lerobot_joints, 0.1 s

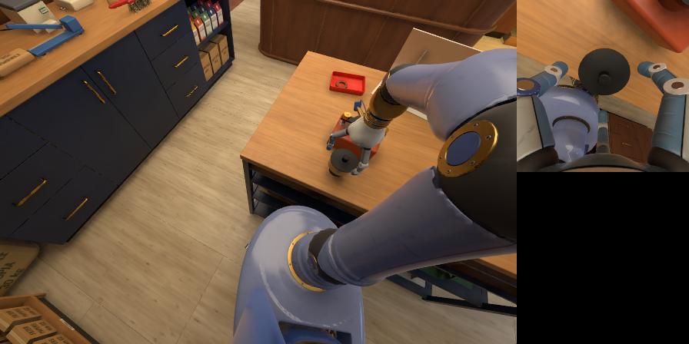R joints -24 -1 -38 124 -1 58 96, 371 -79 126, -1 0 -100, -33 -94 0, 107, tips 0 -62 147, 53 31 147, -53 31 147. Torso joints 463. Base. Head 8 62. Camera 4 160 628, 47 6 -88, 14 -99 0
{"j1.pos": -24.1, "j2.pos": -1.4, "j3.pos": -38.0, "j4.pos": 123.5, "j5.pos": -0.9, "j6.pos": 57.9, "j7.pos": 95.8, "grip.pos": 75, "thumb_x.pos": 0.0, "thumb_y.pos": -61.8, "thumb_z.pos": 146.7, "index_x.pos": 53.2, "index_y.pos": 30.9, "index_z.pos": 146.6, "middle_x.pos": -53.1, "middle_y.pos": 30.9, "middle_z.pos": 146.7, "t1.pos": 462.8, "forward.pos": 0.0, "left.pos": 0.0, "turn_left.pos": 0.0, "pan.pos": 7.9, "tilt.pos": 61.9}

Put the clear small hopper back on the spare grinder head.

{"j1.pos": -23.8, "j2.pos": -0.2, "j3.pos": -38.2, "j4.pos": 124.1, "j5.pos": 0.0, "j6.pos": 56.4, "j7.pos": 94.8, "grip.pos": 76, "thumb_x.pos": 0.0, "thumb_y.pos": -61.6, "thumb_z.pos": 146.6, "index_x.pos": 53.5, "index_y.pos": 31.1, "index_z.pos": 146.6, "middle_x.pos": -53.3, "middle_y.pos": 31.1, "middle_z.pos": 146.6, "t1.pos": 462.7, "forward.pos": 0.0, "left.pos": -0.1, "turn_left.pos": 0.0, "pan.pos": 7.8, "tilt.pos": 61.9}
